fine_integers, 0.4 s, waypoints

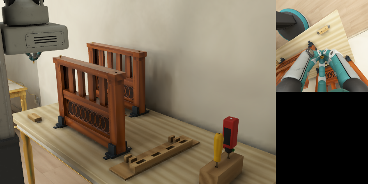R 202 517 342, 0 1 -100, 97 25 0, 0, tips 0 -9 145, 7 -3 146, 4 6 146, -4 6 145, -8 -2 145. Base. Camera -218 -1112 650, 52 80 -30, 84 -55 -1
20231,51710,34230,-19136,-24832,-99,1,0,-871,14540,748,-251,14569,434,648,14560,-446,603,14537,-811,-249,14529,0,0,0

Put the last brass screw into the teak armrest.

26367,40208,40464,-19967,-24279,49,0,0,-225,14151,-314,137,13928,-205,-276,13889,214,-280,13904,99,127,13931,-4,-3,1
